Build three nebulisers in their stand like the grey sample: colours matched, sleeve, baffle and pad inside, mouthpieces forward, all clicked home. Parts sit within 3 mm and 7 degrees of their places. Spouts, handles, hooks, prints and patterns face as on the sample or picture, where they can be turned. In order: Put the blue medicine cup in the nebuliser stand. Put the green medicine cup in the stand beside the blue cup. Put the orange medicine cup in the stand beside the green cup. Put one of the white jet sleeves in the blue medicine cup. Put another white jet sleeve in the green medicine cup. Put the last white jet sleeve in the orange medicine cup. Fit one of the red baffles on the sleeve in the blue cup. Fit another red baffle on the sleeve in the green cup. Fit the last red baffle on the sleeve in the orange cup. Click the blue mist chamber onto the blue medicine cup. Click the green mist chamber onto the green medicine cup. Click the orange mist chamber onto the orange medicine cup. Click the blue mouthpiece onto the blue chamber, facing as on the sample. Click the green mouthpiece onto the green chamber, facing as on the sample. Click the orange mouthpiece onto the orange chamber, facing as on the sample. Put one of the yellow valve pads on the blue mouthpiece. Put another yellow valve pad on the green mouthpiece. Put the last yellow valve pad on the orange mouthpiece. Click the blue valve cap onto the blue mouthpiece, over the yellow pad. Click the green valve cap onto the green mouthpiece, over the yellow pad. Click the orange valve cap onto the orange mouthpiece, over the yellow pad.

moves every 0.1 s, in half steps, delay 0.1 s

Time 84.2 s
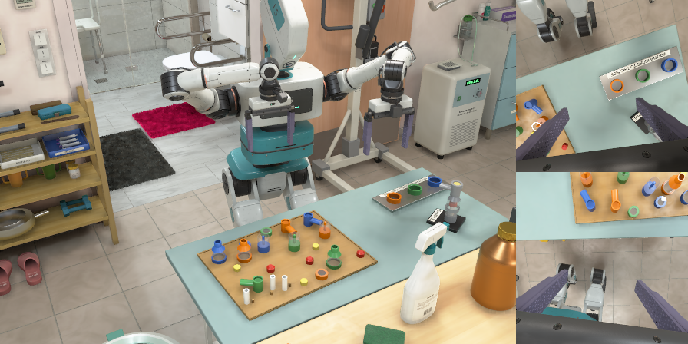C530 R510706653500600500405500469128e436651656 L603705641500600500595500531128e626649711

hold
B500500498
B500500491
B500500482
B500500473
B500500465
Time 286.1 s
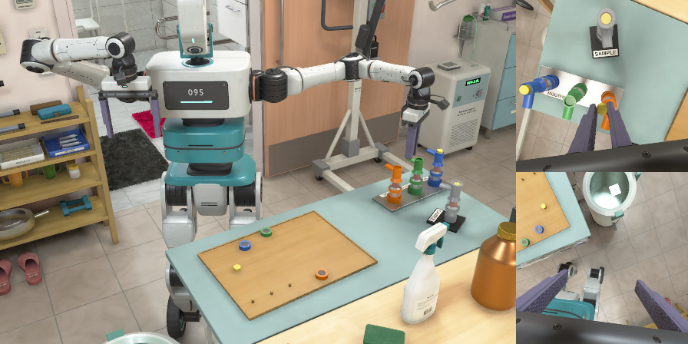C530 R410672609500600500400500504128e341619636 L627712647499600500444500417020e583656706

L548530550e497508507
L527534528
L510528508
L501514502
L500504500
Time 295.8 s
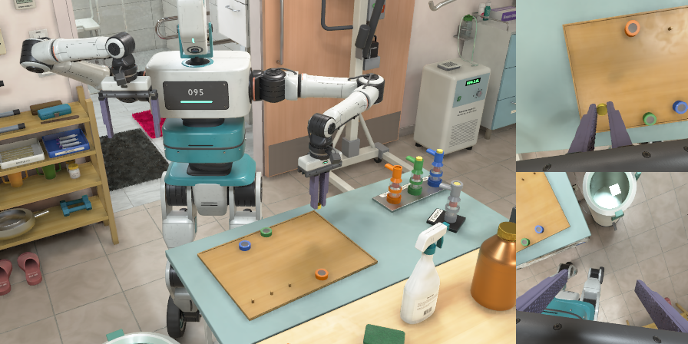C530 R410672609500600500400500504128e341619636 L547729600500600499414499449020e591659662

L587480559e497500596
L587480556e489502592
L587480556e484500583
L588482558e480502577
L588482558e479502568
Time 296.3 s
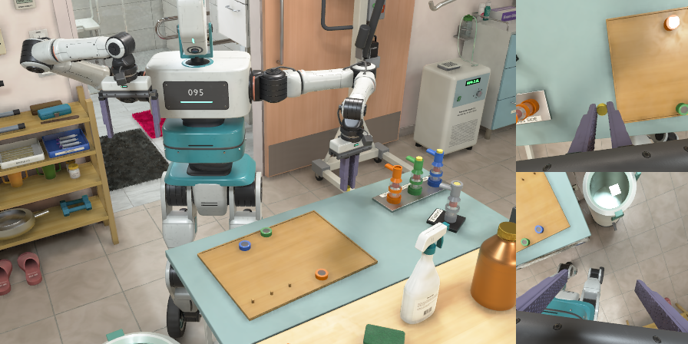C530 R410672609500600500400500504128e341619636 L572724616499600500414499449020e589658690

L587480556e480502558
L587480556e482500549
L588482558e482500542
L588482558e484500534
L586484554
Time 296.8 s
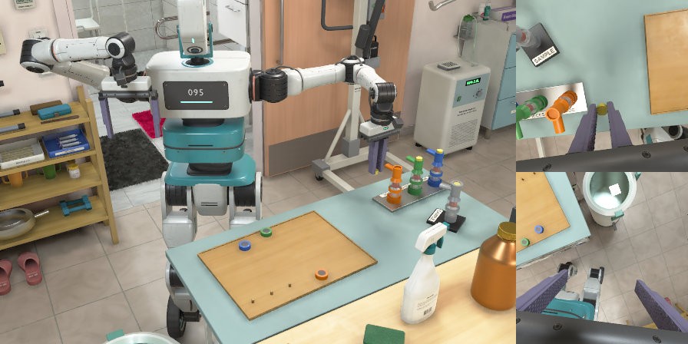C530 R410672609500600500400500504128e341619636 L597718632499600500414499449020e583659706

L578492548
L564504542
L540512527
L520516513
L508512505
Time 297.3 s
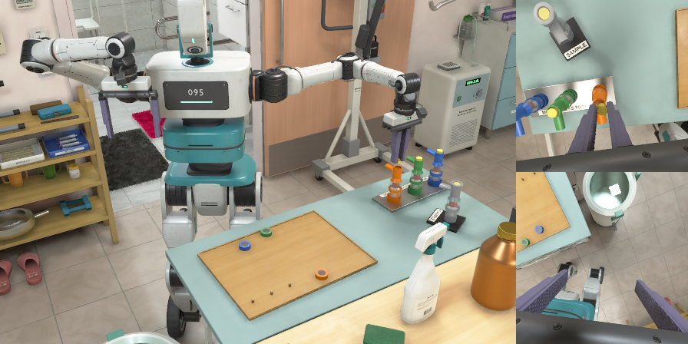C530 R410672609500600500400500504128e341619636 L615718645499600500414499449020e580658710

hold
hold
hold
L499504498
L499510498
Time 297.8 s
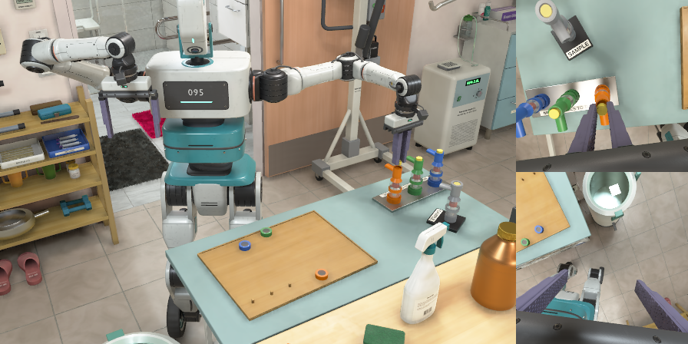C530 R410672609500600500400500504128e341619636 L616719645500600500414500449020e580658711

L499516498e501508502
L501518497e501508502
L500514500e499506498
L500508500
L500504500
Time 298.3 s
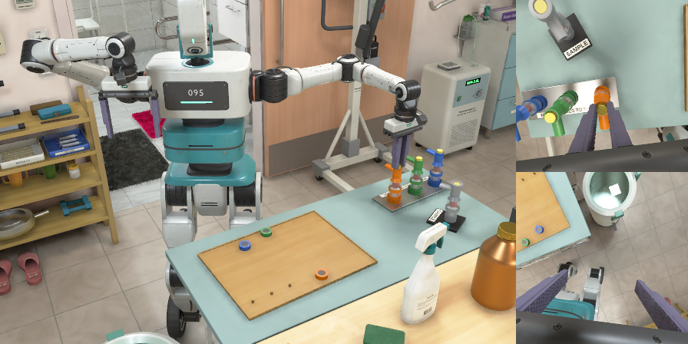C530 R410672609500600500400500504128e341619636 L616723645500600500414500449020e580659711

hold
hold
L500500500500500500511
hold
hold
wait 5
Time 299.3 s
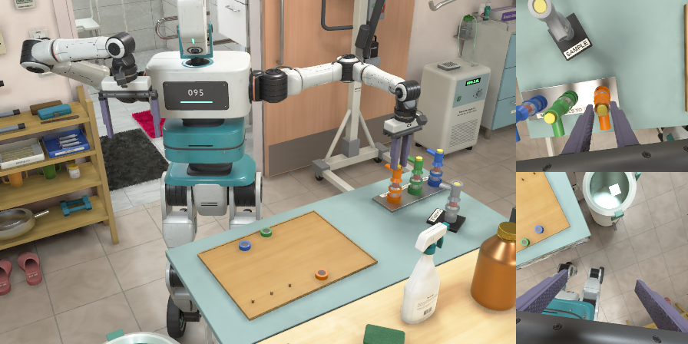C530 R410672609500600500400500504128e341619636 L616723645500600500414500449031e580660711

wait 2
L500484500
L493466497500502500520
L467458485
L440460472500504500500
L423484464500506500500e506504491
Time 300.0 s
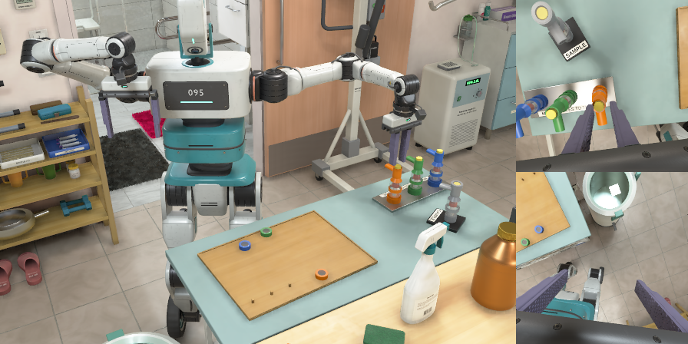C530 R410672609500600500400500504128e341619636 L613717643500600500414500450031e580658711

L413510460e507508489
L411522457501504502500e511504484
L410524458501506502500e514500477
L410526458e517500470
L411526457498504501500e519500462
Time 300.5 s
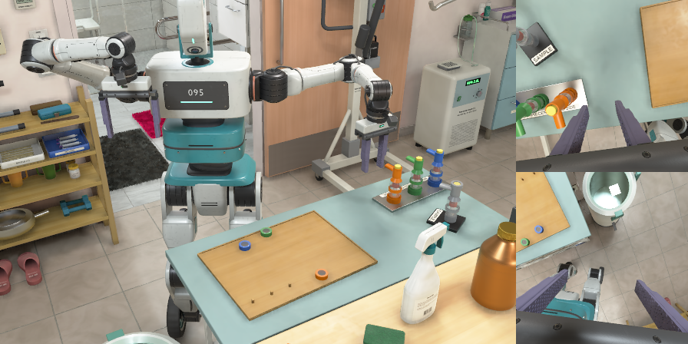C530 R410672609500600500400500504128e341619636 L589719633501600501411501454051e582659707

L411526459498506501500e521500454
L410526458499506503500e522500446
L411526457499504503500e523500431
L411526457500504500500e524500421
L410524458498506501500
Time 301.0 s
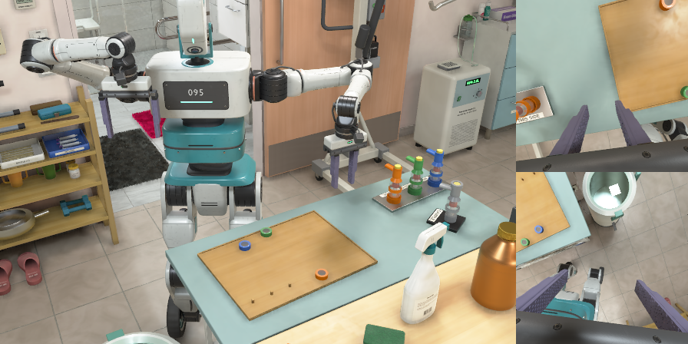C530 R410672609500600500400500504128e341619636 L564726621500600500409501458051e588658692

L411524459
L411526459501504502500
L411526457500506500500
L411526457498506501500
L411524457498504501500
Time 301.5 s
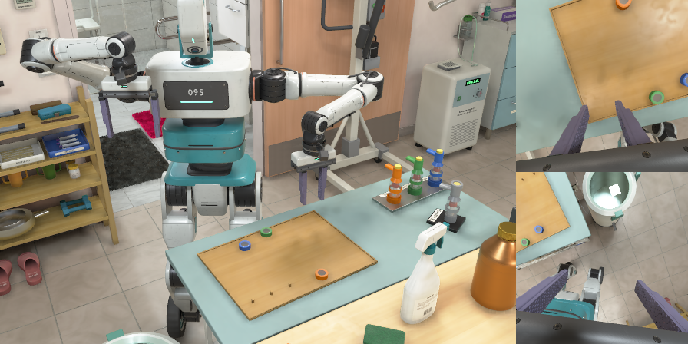C530 R410672609500600500400500504128e341619636 L539733609501600501407501463051e591659662

L410524458498504501500
L410526458499504503500e459508394
L412526458499504503500e448508398
L411524457498506501500
L411526459498506501500
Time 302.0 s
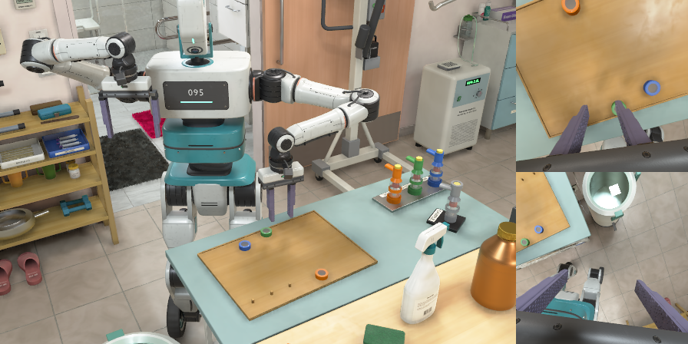C530 R410672609500600500400500504128e341619636 L514740597500600500406500466051e580663631

L412524458498504501500
L423520464500504500500
L437518471500506500500
L457512480498506501500
L475508487
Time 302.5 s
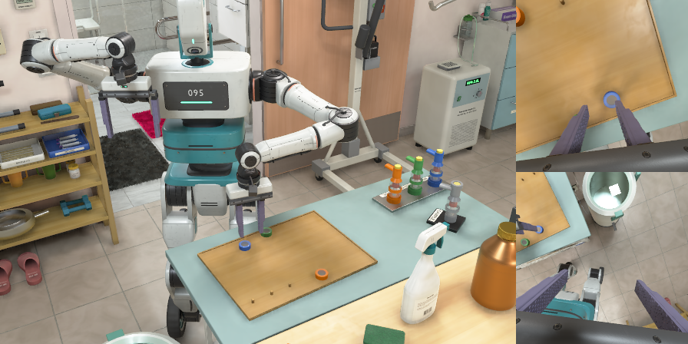C530 R410672609500600500400500504128e341619636 L491747587501600501404501471051e561668611

L489504493498502501500
hold
hold
hold
hold
L500512500
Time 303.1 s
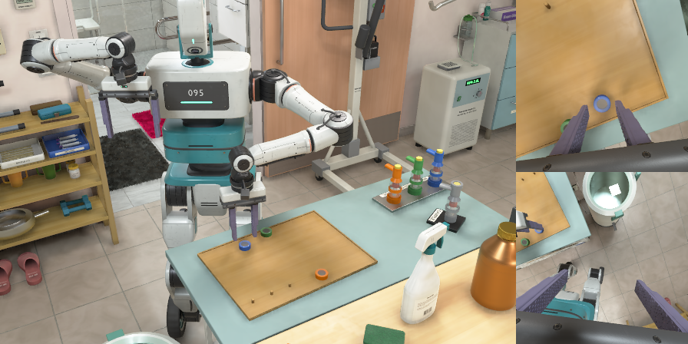C530 R410672609500600500400500504128e341619636 L488748585500600500404500473051e558669609

L501526502
L500534500
L500536500
L500528500
L500518500
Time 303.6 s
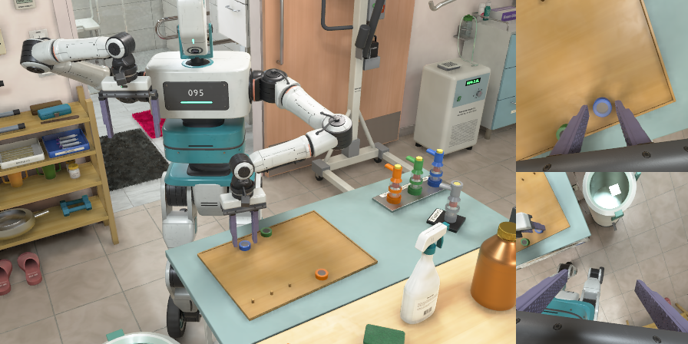C530 R410672609500600500400500504128e341619636 L488755585500600500404500473051e558672609

hold
L500502500
hold
hold
L500500500500500500474
hold
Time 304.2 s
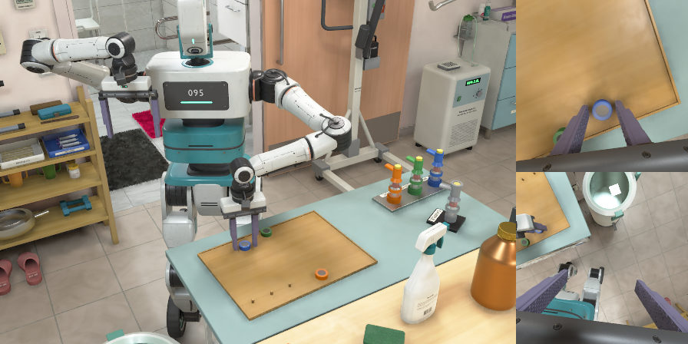C530 R410672609500600500400500504128e341619636 L488757586500600500404500473051e558674609

hold
hold
hold
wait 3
L500482500
L503460501
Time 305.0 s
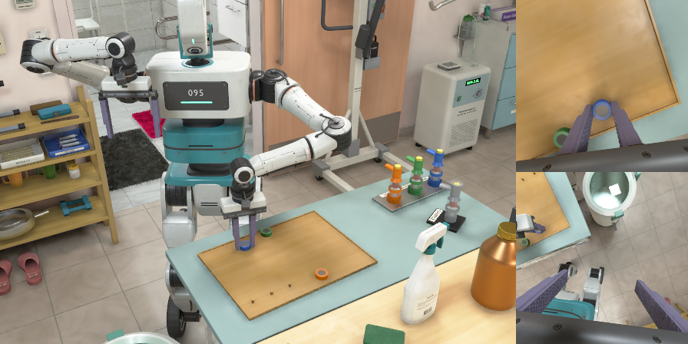C530 R410672609500600500400500504128e341619636 L488757586500600500404500473036e558674609

L518438510e524464511
L537426521
L561438533
L580458541
L589470543
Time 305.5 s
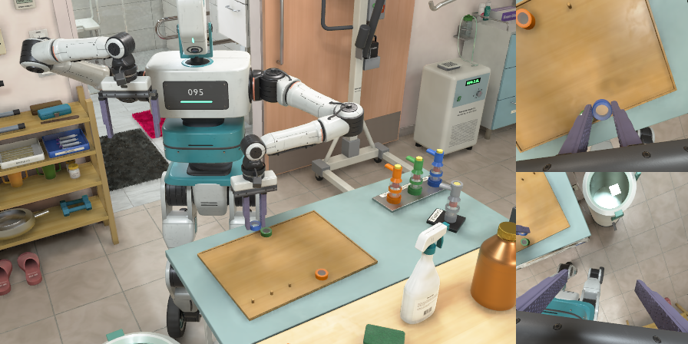C530 R410672609500600500400500504128e341619636 L499740591500600499404500473036e567665615

L591476547
L591480547
L591480547
L593480546
L593480546
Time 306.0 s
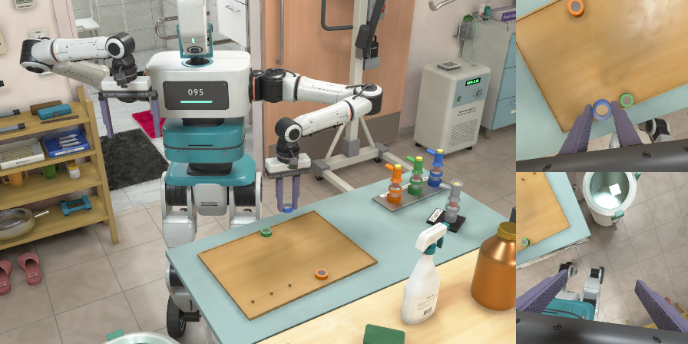C530 R410672609500600500400500504128e341619636 L524734604500600499404500473036e585661642

L591480547
L591480547
L593480546e503496617
L593478546e492502611
L591478547e483504605
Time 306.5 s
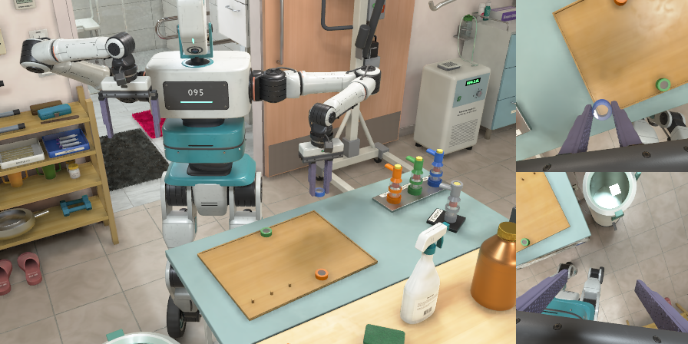C530 R410672609500600500400500504128e341619636 L550728616500600499404500473036e591658677

L593480546e477504595
L593480546e475504580
L593480546e474502571
L591480547e473500559
L591480547e476500548
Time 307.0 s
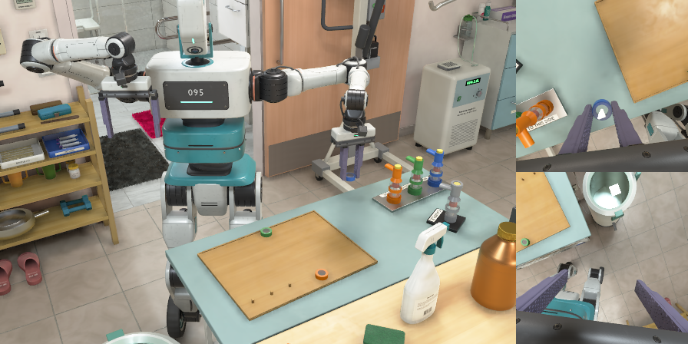C530 R410672609500600500400500504128e341619636 L576722629500600500404500473036e584659703

L593480546e480498536
L593480546e484500527
L591478547e486500523
L591478547e491498515
L593480546e497494507
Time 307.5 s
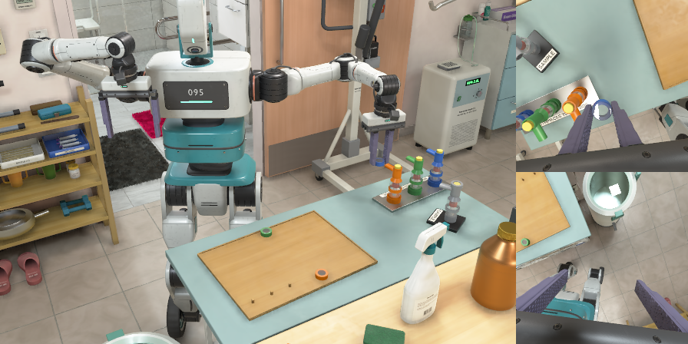C530 R410672609500600500400500504128e341619636 L601716642500600500404499473036e579660713

L592480544e501480497
L592480544e501466497
L593480546e505472490
L593478546e512488481
L592478544
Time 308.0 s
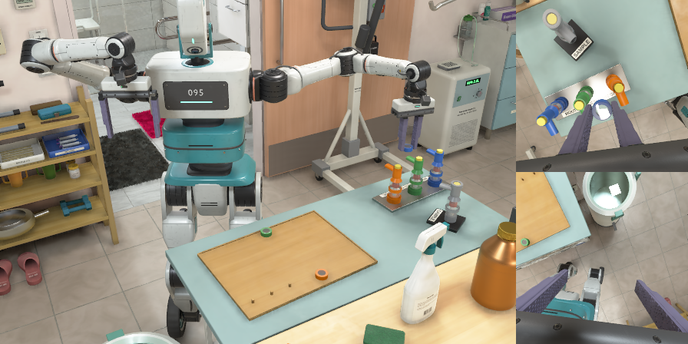C530 R410672609500600500400500504128e341619636 L627710655499600500404499473036e579654713

L592480544
L592484544
L590496542
L587512540
L562536527
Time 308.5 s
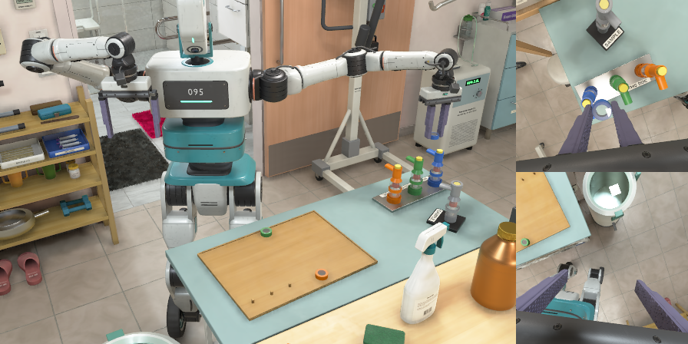C530 R410672609500600500400500504128e341619636 L652707668499600499404499473036e585651701

L533556515e511524476
L515550505
L504532500
L499516498
hold
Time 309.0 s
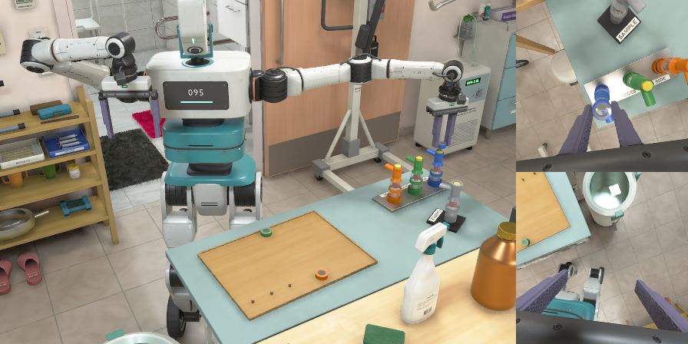C530 R410672609500600500400500504128e341619636 L659718671500600500404500473036e587655695

hold
L502506499
L502514499
L502520499
L502520499
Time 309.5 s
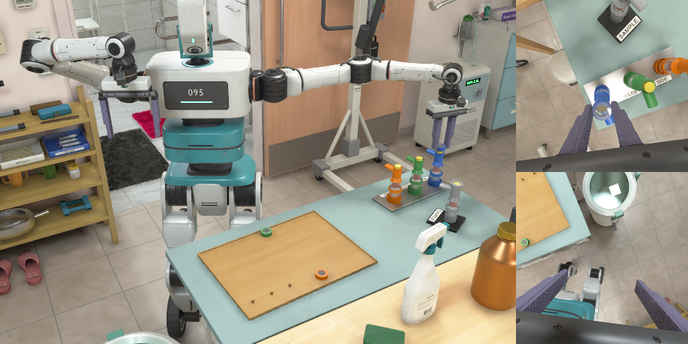C530 R410672609500600500400500504128e341619636 L659720671500600500404500473036e587656695

L500520500
L500522500
L500522500
L500526500
L503530501
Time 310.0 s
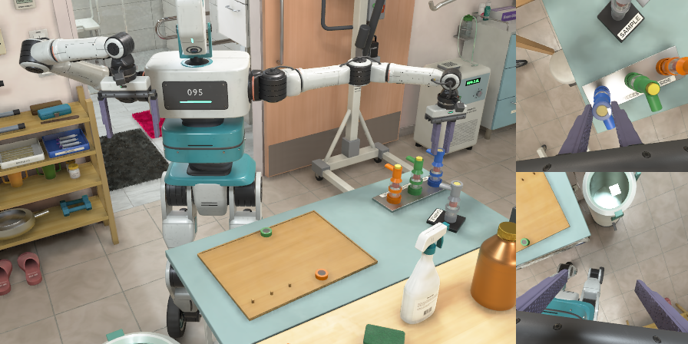C530 R409672609501600500400501504128e341619636 L659724671501600500404501473036e587657695

L503536501
hold
hold
hold
L504518500
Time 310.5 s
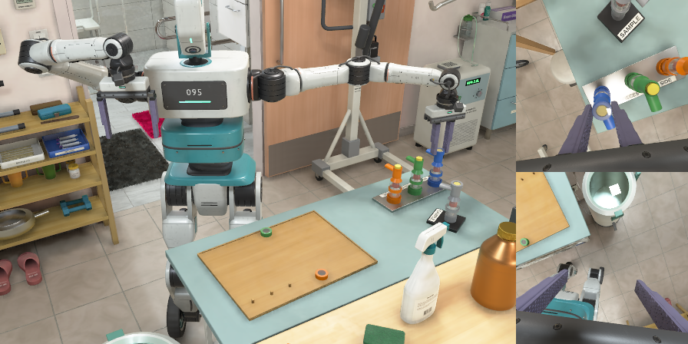C530 R409673609501600500400501504128e341619636 L658724671502600500404502473036e587658695

L504504500500500504511
L503500501
hold
hold
hold
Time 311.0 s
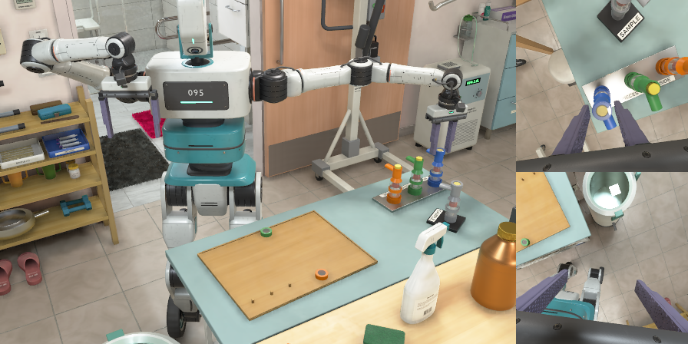C530 R410672609500600500400500504128e341619636 L659724671500600500404500473047e588657694

hold
L500482500
L497460499
L484438493e492484517
L466428484500500500504e487482532
L440450472e478488552
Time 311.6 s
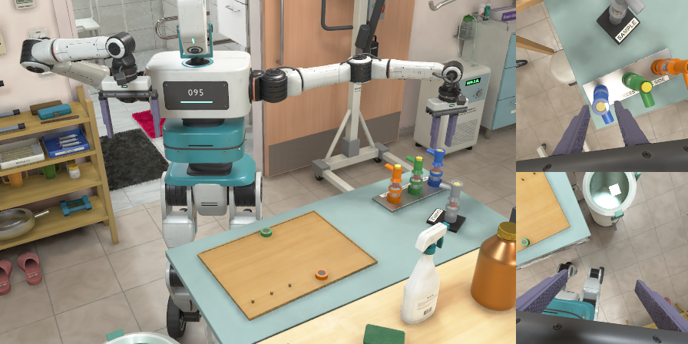C530 R410672609500600500400500504128e341619636 L657716670500600500404500473047e587654696

L415482463500498500500e475498561
L405504458500496500500e474506556
L403514455499494503500e475508547
L403518455e479510537
L401520456499496503500e485514526
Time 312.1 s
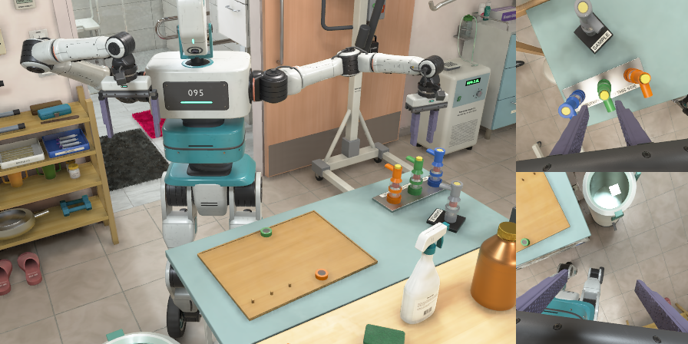C530 R410672609500600500400500504128e341619636 L636710660501600500405501470051e580654710

L400518454499496503500
L403520455499496503500
L403520455499496503500
L403518455499496503500e499508503
L401518456499494503500e504508495
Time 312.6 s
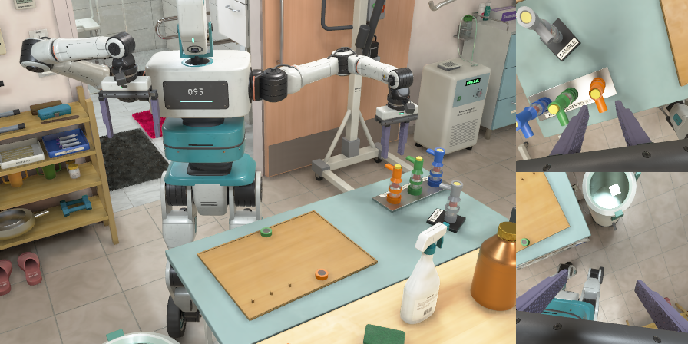C530 R410672609500600500400500504128e341618636 L609715648501600501406501467051e577655716

L403518455e510508486
L403516455499496503500e515504479
L403516455499496503500e520502471
L404518456499496503500e523502462
L404518456498496501500e526500448
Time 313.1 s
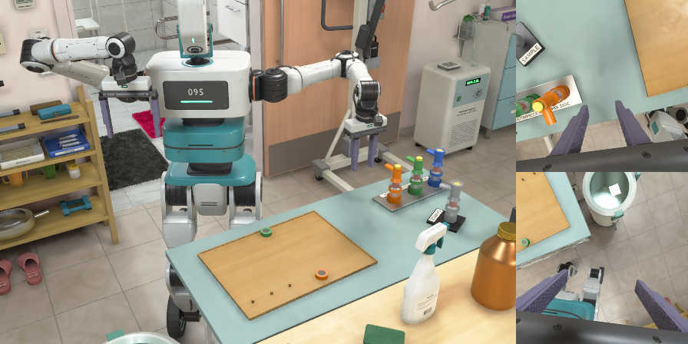C530 R410672609500600500400500504128e341619636 L582720636501600501407501463051e580656711

L404516456498496501500e529498437
L407516457499496503500e530502424
L406516455499496503500e530506408
L406516455498496501500e526504399
L405516458500494500500e522508385
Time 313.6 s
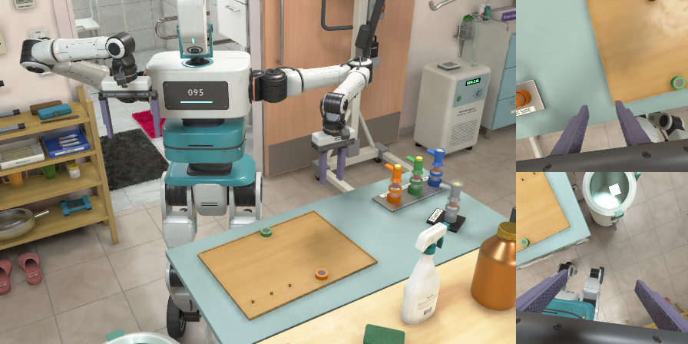C530 R410672609500600500400500504128e341619636 L555724624500600500409500459051e588657691

L405516458
L406516455499496503500
L406518455499494503500
L404518456
L405520458498496501500
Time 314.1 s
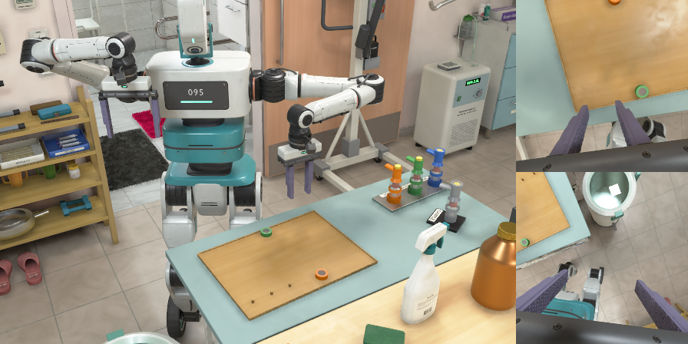C530 R410672609500600500400500504128e341619636 L529729612500600501411501455051e589660655

L411532459498496501500
L420546463498496501500
L446560475498496501500e463524441
L475564487498496501500
L492550495499496503500
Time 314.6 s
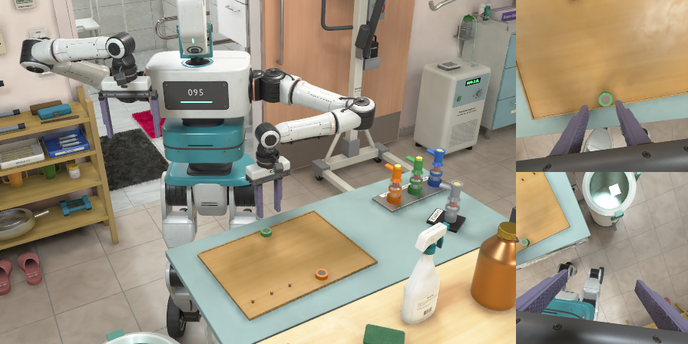C530 R410672609500600500400500504128e341619636 L506740602501600500412501452051e577667627

L498530501499496503500
L500514500
hold
hold
hold
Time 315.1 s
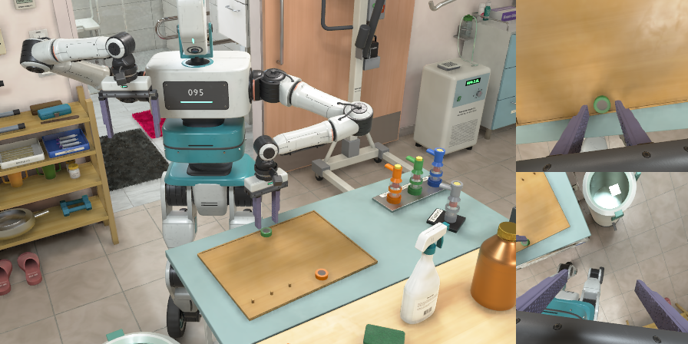C530 R410672609500600500400500504128e341619636 L505748602500600500414500449051e576670626

L500512500
L500526500
L500534500
L500536500
L502528499
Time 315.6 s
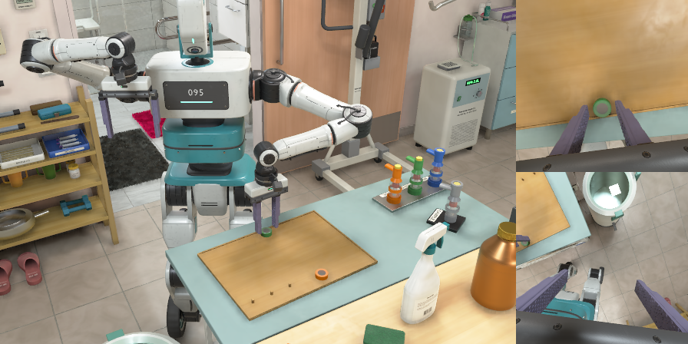C530 R410672609500600500400500504128e341619636 L505754602500600500414500450051e575672626

L500518500
L500508500
hold
hold
L500500500500500500474
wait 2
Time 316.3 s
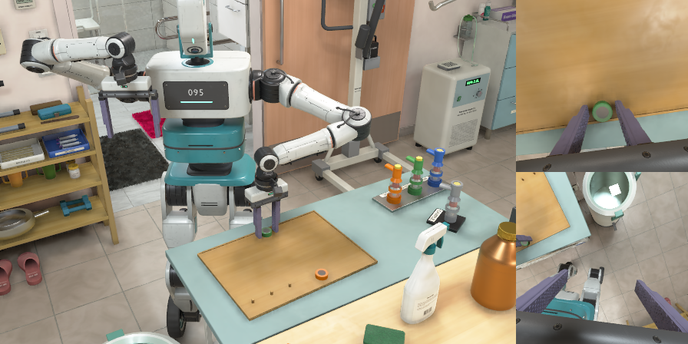C530 R410672609500600500400500504128e341619636 L505757602500600500414500450051e575674626

hold
hold
hold
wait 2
L500482500
L503462501
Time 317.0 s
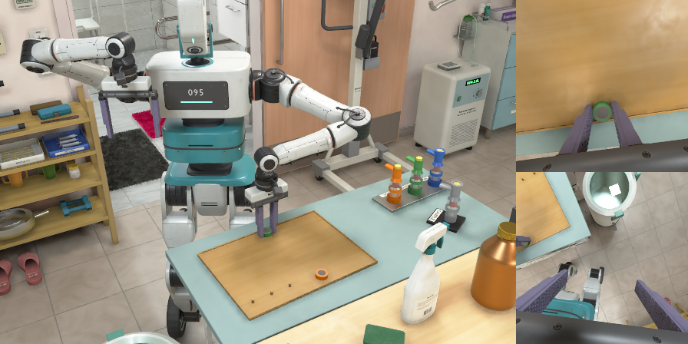C530 R410672609500600500400500504128e341619636 L505757602500600500414500450035e575674626

L519440507
L537426517
L559434527
L578452534
L590464538
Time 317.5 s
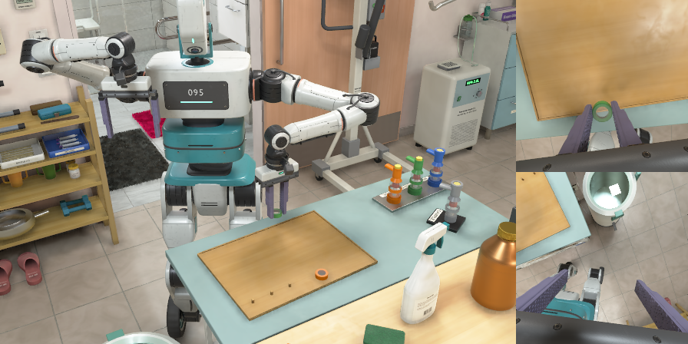C530 R410672609500600500400500504128e341619636 L516740606499600499414499450035e582666636

L593472538
L591476540
L591476540
L594476540e501480622
L593474538e490492612
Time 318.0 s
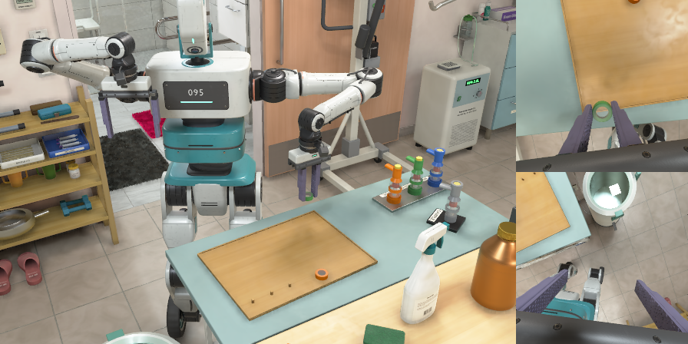C530 R410672609500600500400500504128e341619636 L541732617499600500414499450035e591658670

L593474538e481494602
L594476540
L594476540
L593476538
L593476538e473498559
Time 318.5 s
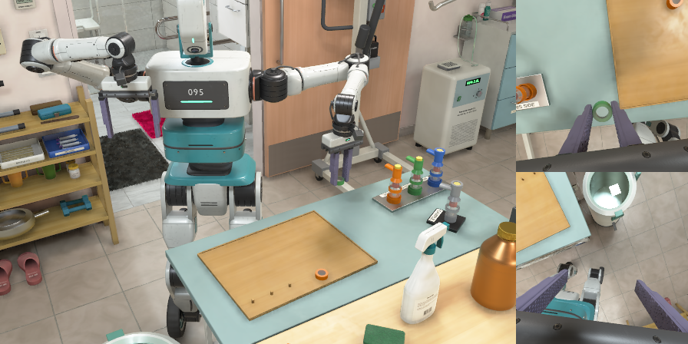C530 R410672609500600500400500504128e341619636 L567725628499600500414499449035e586655699

L593474538e476500548
L591474540e480502536
L593476538e483500530
L593476538e489496516
L591474540e494498509
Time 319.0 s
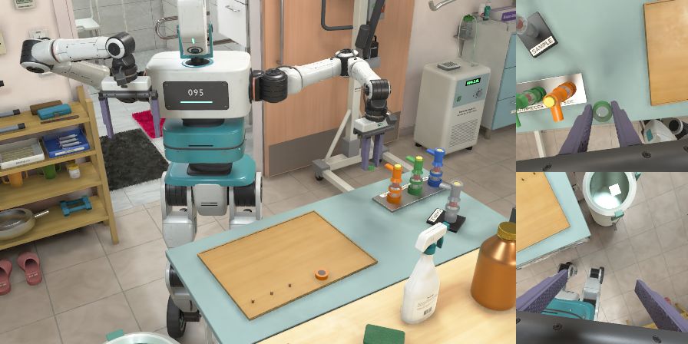C530 R410673609500600500400500504128e341619636 L593718639499600500414499450035e579655712

L594474540e495494508
L594476540e500498500
L593476538
L592478537
L593484538
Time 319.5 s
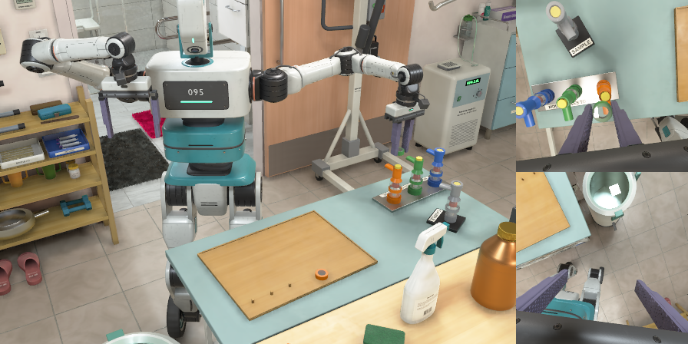C530 R410672609500600500400500504128e341619636 L619711650499600500414499450035e579654713

L590496538e512498478
L569522527e510506482
L545544514e505514490
L523542507
L507528500
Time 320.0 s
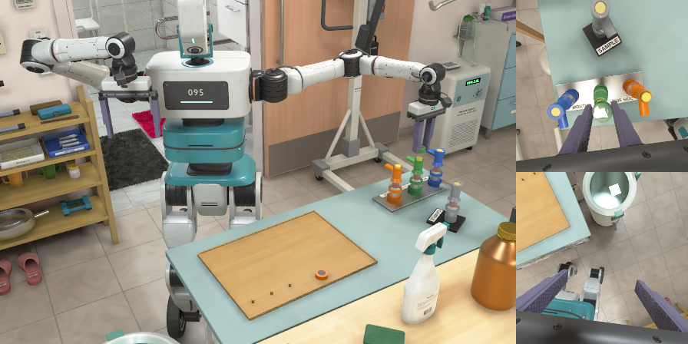C530 R410672609500600500400500504128e341619636 L638716657499600500414499450035e582654707

L499514498
hold
hold
hold
L500506500
L500514500
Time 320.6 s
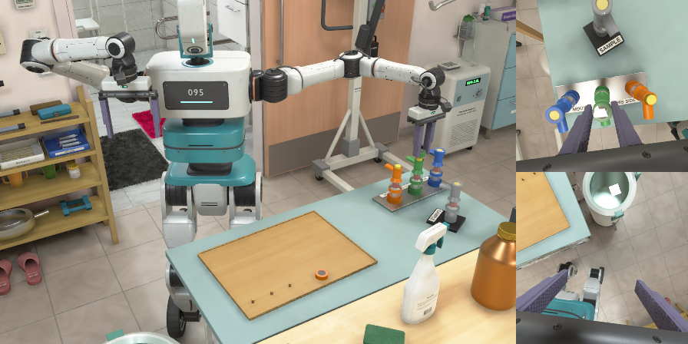C530 R410672609500600500400500504128e341619636 L638719657500600500414500450035e582655707

L500518500
L500520500
L500522500
L500522500
L499522498
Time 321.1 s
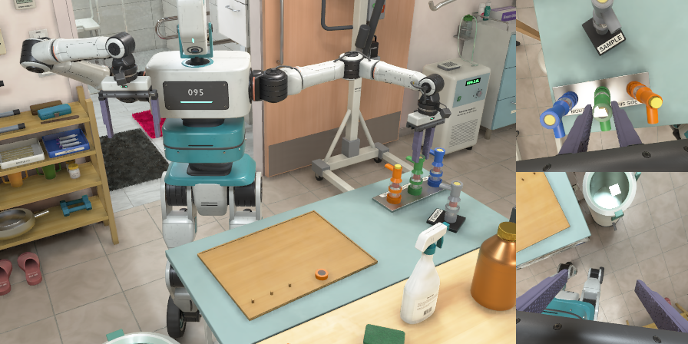C530 R410672609500600500400500504128e341619636 L638724657500600500414500450035e582656707

L500528500
L503532501
L503536501
hold
hold
